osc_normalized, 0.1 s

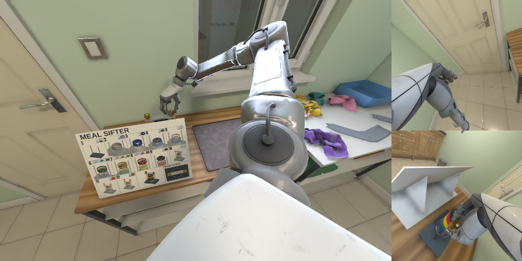R 557 -426 201, 0 0 -100, 37 93 0, 20, tips 16 32 134, 26 65 135, 8 71 136, -11 47 60. L 490 449 372, 0 0 -100, -100 0 0, 104, tips 9 10 133, 25 -112 135, 6 -113 135, -11 -113 131. Base. Head -51 45. Camera 105 -63 627, 44 -55 -71, -78 -62 0

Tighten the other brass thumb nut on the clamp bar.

[-0.004, 0.002, 0.002, 0.000, 0.001, -0.031, 0.95, 0.000, 0.000, 0.000, 0.001, 0.006, 0.005, 0.000, 0.000, 0.000, 0.000, 0.000, 0.000, -0.005, 0.001, 0.001, 0.000, 0.000, 0.000, -1.00, 0.000, 0.000, 0.000, 0.000, 0.000, 0.000, 0.000, 0.000, 0.000, 0.000, 0.000, 0.000, 0.000, 0.000, 0.000, 0.000, 0.000]
